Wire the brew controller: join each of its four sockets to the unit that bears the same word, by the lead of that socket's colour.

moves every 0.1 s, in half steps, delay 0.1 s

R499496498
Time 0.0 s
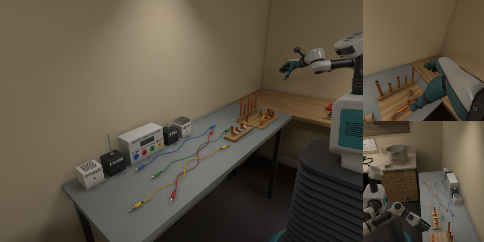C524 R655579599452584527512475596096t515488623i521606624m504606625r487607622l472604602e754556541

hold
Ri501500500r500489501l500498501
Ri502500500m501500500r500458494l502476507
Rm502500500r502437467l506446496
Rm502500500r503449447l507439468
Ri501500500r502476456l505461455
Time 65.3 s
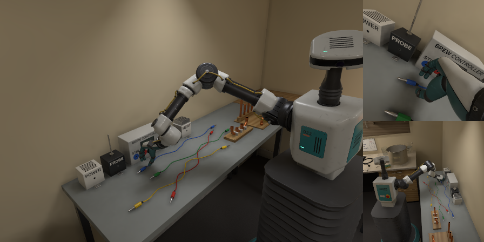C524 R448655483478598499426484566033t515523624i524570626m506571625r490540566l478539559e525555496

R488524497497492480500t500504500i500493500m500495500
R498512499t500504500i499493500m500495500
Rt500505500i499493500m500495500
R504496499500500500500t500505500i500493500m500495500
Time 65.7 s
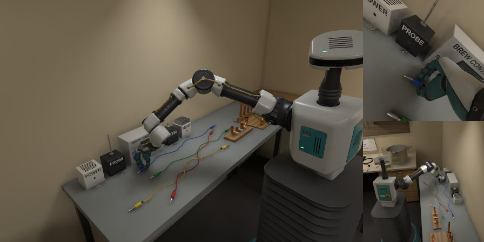C524 R445661482495600497421498562021t515527624i524562626m506565625r490540566l478539559e522560493

Rt500505500i500493500m500495500
Rt500505500i500493500m500495500
Rt500505500i500499499m500495500
Rt499500500m500495500
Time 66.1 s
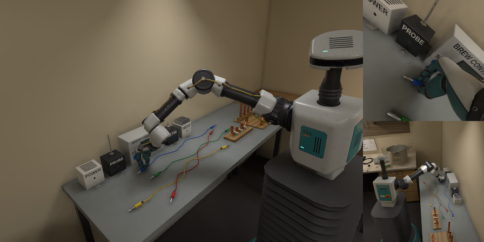C524 R445661482495600497421498562010t515532625i524555627m506559626r490540566l478539559e522560493

Rm500494500
Rt500506498i499495499m500499499
Rt501513497i499493499m500498498r500500499l501500499
Rt502518495i498491498m500496497r500500497l501500497
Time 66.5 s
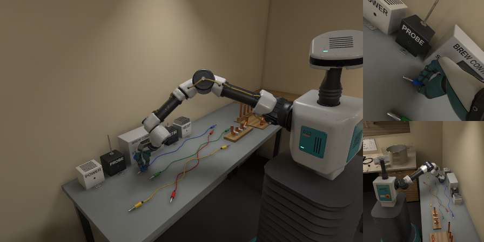C524 R445660482495600497421498562008t515532625i524555625m506554626r490540566l478539559e522560493

Rt501510497i499494498m500497498
Rt501508498r500500497
R504486499499502502500r500501497l500501498
R511462499500510506500
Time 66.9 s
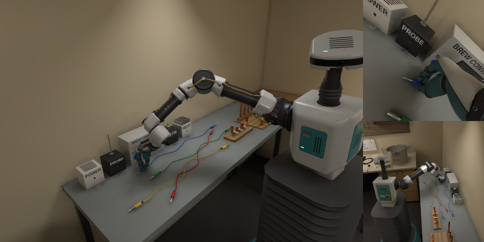C524 R445660482495600497421498562005t515534625i524554626m507556625r490540563l479539557e522560493

R519438499500524515500t501508498m499496499
R532430499498542522500t500505498i499498499l500500499
R542436498495556524500t500506498i499497499m500498500r500501498l500500499
R540454499494556519500t500506498i499496499m500498499l500500499
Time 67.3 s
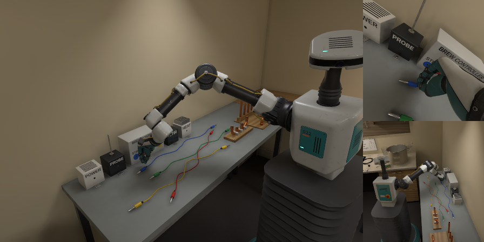C524 R448651482485599498433492573000t516541623i523550625m506552624r490541561l479540555e525554495

R523478500497532510500t501507498l500500499
Rt501508497i499494498m500497498r500500499l500500499
Rt501509497i498494498r500500498l500501498
Rt501505498i499496498m500499499r500501497
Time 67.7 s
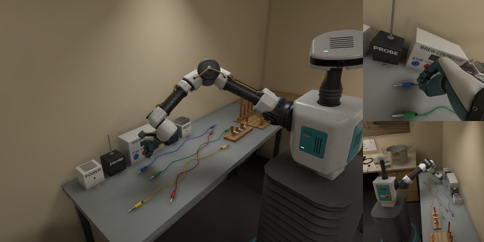C524 R452645482476597500454489588000t515542623i524550625m506551623r490542559l478540554e526550493

Rt500499500i499499499m500501501r500500498
R506498502502494507500t500497501i500502500m500504502r499500500
R508502507508482515500t500488502i501512502m500513503r500498503l501498502
R511512512513466520500t500480501i501518501m500521501r500500505l501497504
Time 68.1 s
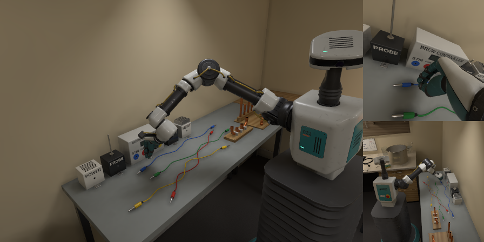C524 R452646482475597500453488587000t515540623i523550625m506552624r490542557l478541552e526550493

R511526513519450520500t500480501i501522500m500520500r500499505l500499504
R510530507518450516500i499516499l500500503
R506522500514462510500t500494500r500500502l500500502
R503508497508478507500r500500502
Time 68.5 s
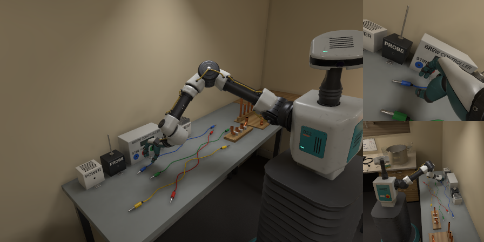C524 R453651485463593501432472568038t515520625i524572625m506574625r490541562l478539556e528554502

R502502499r500500502l501500502
Rr500500502
Rr500500502l501500502
hold
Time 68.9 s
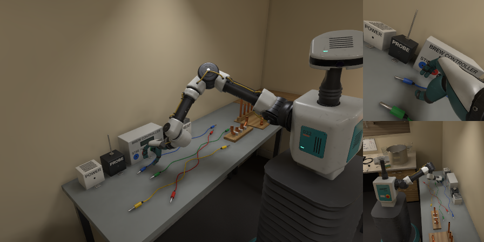C524 R453652484461592501426468560042t515518625i523575625m506576625r490541565l479539558e528556505

Rr500499501l500500501
Rt500502500i500499500m500499500
R496498499499500489500t500505500i500496500m500495500
R484502497497502476500t500505500
R472506496495502465500t500502500i501500500m500499500
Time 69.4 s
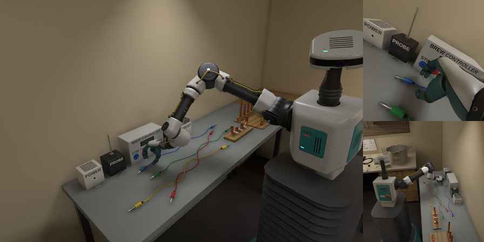C524 R453653484465594501425472560037t515521625i523573625m506573625r490540566l479539560e528556505

R468514495495502461500t501506499i500498500m500498499r500500499l500500499
R469518493495500461500t500501500i501500500m500499500r500501500l501500500
R477520493496500472500t500506499i500497500m500496500r500500499l500500499
R487522494496500484500t500498500i500499500m500500501r500500501l500500501
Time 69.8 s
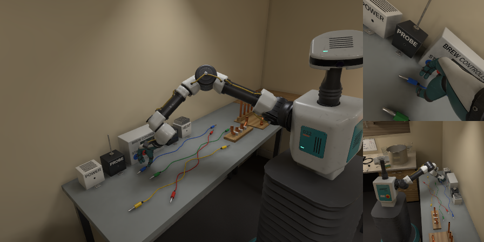C524 R447657483491600498421494562031t515525624i524572625m506570625r490540566l479539559e525557498

R499514498498500493500
R502504499m500501500
hold
hold
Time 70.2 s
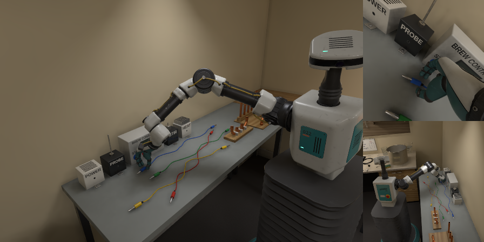C524 R446660483496600497421499562032t515523624i524570625m506570625r490540566l478539560e522559495

hold
hold
R504496501
R506496502
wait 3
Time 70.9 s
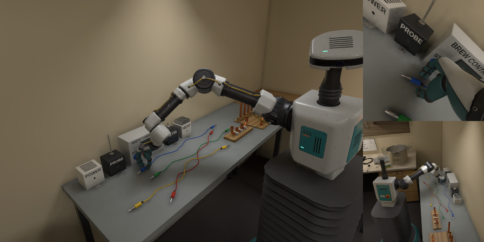C524 R446660483496600497421499562032t515523624i524570625m506570625r490540566l478539560e522559495

R502498499
R502500499
R502502499
R502502499502500501500
R502502499
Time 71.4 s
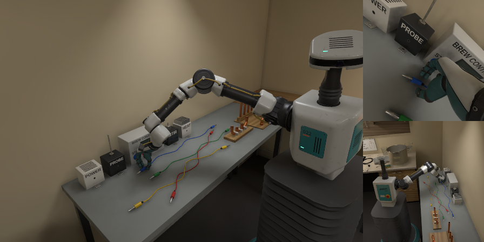C524 R446661483495600497421498562032t515523624i524570625m506570625r490540566l478539560e522560494

R502502499
R504504499
R504504499
R504496499
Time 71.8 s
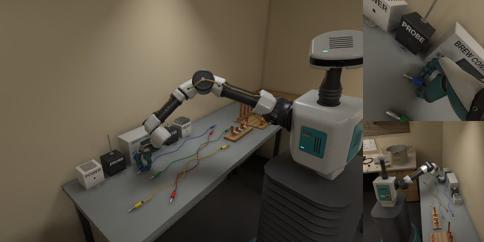C524 R446662483495600497421498562032t515523624i524570625m506570625r490540566l478539560e521560493

hold
R502496501
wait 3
R504494501t500503500i500497500m500497500
Rt500504500i500496500m500495500
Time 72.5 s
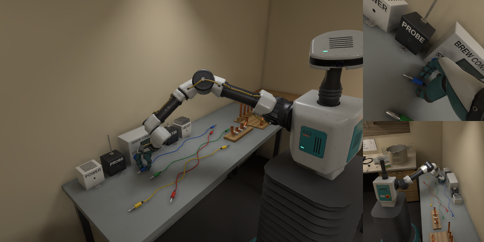C524 R446662483495600497421498562032t515523624i524570625m506570625r490540566l478539560e521560493

R504496501498502499500t500504500i500496500
R504500501t500504500i500495500m500495500
Rt500503500i500496500m500495500
Rt500503500i500495500m500495500
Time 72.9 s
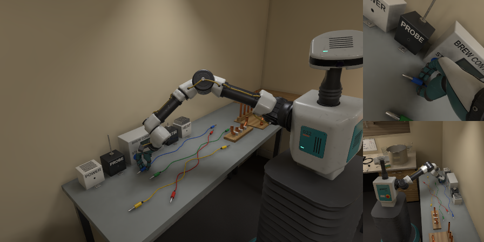C524 R446662483496600497422499562022t515528624i524565625m506564625r490540566l478539560e522560494

Rt500503500i500495500m500495500
Rt499504500i500495500m500495500
Ri500495500m500496500
Rt500504500i500495500m500496500
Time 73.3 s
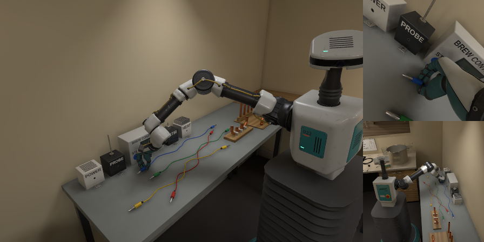C524 R446662483496600497422499562013t515531624i524559625m506558625r490540566l478539560e522560494

Rt500505500i500498500m500496500
Rt499500500i499500500m500495500
Rt500505499i499497499m500499499l500500499
Rt501512497i499492498m499495498r500500497l500500498
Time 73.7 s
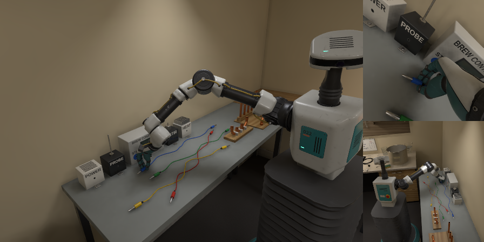C524 R446662483496600497422499562010t515531625i524558626m506555626r490540566l478539560e522560494

Rt501518495i499490497m499493497l501500497
R506484502501502504500t502519494i498490497m499493497r500500497
R510460501502508509500m500493496r500500497l501501497
R520438497500524515500i498490496m500492496r500500497
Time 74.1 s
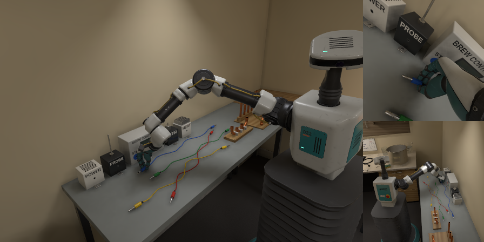C524 R446661483494600497423497563008t515533625i524556626m506554625r490540563l479539557e522560494

R532428497498544522500r500500497l501500498
R541436495497558526500r500500497l500500498
R545450496493566523500
R546464499491568518500r500501497l500500498
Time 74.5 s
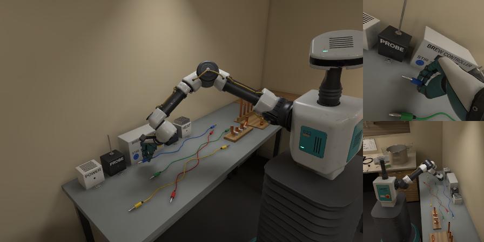C524 R452648483478598499447489584007t515533625i525556626m507555625r490540560l479540554e526552495

R546472501487568515500
R548480501484568512500l500501498
R548484501482568511500
R548488501481566509500r499501499
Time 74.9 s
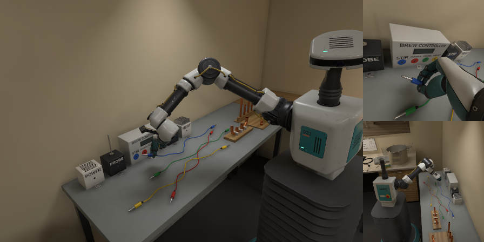C524 R460643483468595503493495600007t515533625i525556626m507555625r490541557l479540552e526548491

R548492501481566509500
R549498502479566508500
R551506504479566508500r500502499l500501499
R544510505481558507500
